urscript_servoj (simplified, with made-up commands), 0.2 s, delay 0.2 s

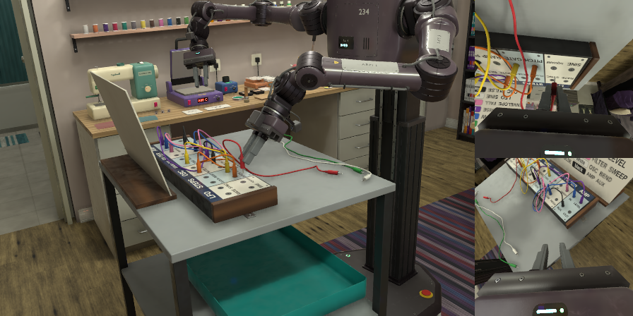R joints 61 96 -54 100 -72 29 -121, 450 -429 208, 32 46 -83, 70 -70 -12, 22. L joints 61 31 -63 86 -53 -46 104, 669 90 108, 66 -10 -75, 16 99 1, 10. Torso joints 783. Base. Camera 1323 942 491, -56 -76 -33, -79 61 -6
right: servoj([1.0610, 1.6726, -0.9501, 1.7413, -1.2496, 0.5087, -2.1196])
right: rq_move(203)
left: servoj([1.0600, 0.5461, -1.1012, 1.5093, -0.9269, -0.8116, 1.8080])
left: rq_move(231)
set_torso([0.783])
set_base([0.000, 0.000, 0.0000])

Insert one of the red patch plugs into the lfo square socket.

right: servoj([1.0608, 1.6711, -0.9500, 1.7386, -1.2505, 0.5087, -2.1209])
left: servoj([1.0380, 0.5463, -1.1306, 1.4913, -0.8554, -0.8004, 1.7591])
left: rq_move(254)
set_base([0.000, 0.000, -0.0007])
